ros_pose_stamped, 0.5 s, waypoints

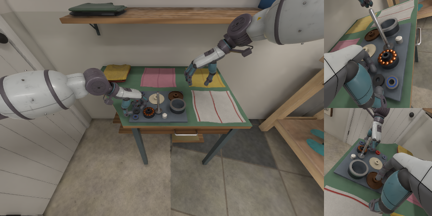R 753 -187 882, 0 0 -100, 9 100 0, 60, tips 21 18 153, 30 98 155, 6 98 154. L 668 138 752, -6 -4 -100, -61 79 0, 27, tips 24 -25 133, 25 -91 135, 8 -54 93. Base. Head 0 48. Camera 254 0 1238, 67 0 -74, 0 -100 0
right_pose: {position: {x: 0.7534, y: -0.1865, z: 0.8818}, orientation: {x: -0.047, y: -0.999, z: 0.001, w: 0.002}}
right_gripper: {position: 0.0600}
right_thumb: {thumb_x: 0.0214, thumb_y: 0.0178, thumb_z: 0.1532}
right_index: {index_x: 0.0296, index_y: 0.0982, index_z: 0.1545}
right_middle: {middle_x: 0.0061, middle_y: 0.0982, middle_z: 0.1542}
left_pose: {position: {x: 0.6676, y: 0.1381, z: 0.7523}, orientation: {x: 0.323, y: -0.945, z: 0.010, w: 0.038}}
left_gripper: {position: 0.0268}
left_thumb: {thumb_x: 0.0236, thumb_y: -0.0254, thumb_z: 0.1335}
left_index: {index_x: 0.0249, index_y: -0.0908, index_z: 0.1349}
left_middle: {middle_x: 0.0083, middle_y: -0.0544, middle_z: 0.0927}
base: {forward: 0.0000, left: 0.0000, turn_left: 0.000}
head: {pan: 0.001, tilt: 0.838}

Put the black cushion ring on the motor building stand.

right_pose: {position: {x: 0.7535, y: -0.1865, z: 0.8817}, orientation: {x: -0.047, y: -0.999, z: 0.001, w: 0.002}}
right_gripper: {position: 0.0606}
right_thumb: {thumb_x: 0.0216, thumb_y: 0.0176, thumb_z: 0.1532}
right_index: {index_x: 0.0296, index_y: 0.0992, index_z: 0.1550}
right_middle: {middle_x: 0.0061, middle_y: 0.0983, middle_z: 0.1542}
left_pose: {position: {x: 0.6676, y: 0.1380, z: 0.7515}, orientation: {x: 0.323, y: -0.945, z: 0.010, w: 0.038}}
left_gripper: {position: 0.0187}
left_thumb: {thumb_x: 0.0237, thumb_y: -0.0309, thumb_z: 0.1330}
left_index: {index_x: 0.0249, index_y: -0.0844, index_z: 0.1349}
left_middle: {middle_x: 0.0081, middle_y: -0.0544, middle_z: 0.0931}
base: {forward: 0.0001, left: -0.0001, turn_left: 0.000}
head: {pan: -0.001, tilt: 0.838}
